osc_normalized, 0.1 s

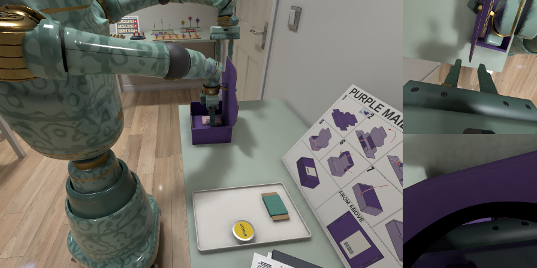R 487 115 20, 2 0 -100, -2 -100 0, 57. L 552 227 237, -1 -22 -98, -100 1 1, 34. Base. Camera 374 -680 505, 7 81 -58, 100 -9 -1

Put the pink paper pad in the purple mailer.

[-0.002, -0.003, -0.002, -0.001, 0.003, -0.002, -0.28, 0.000, 0.000, 0.000, 0.000, 0.000, 0.000, 0.37, 0.000, 0.000, 0.000]
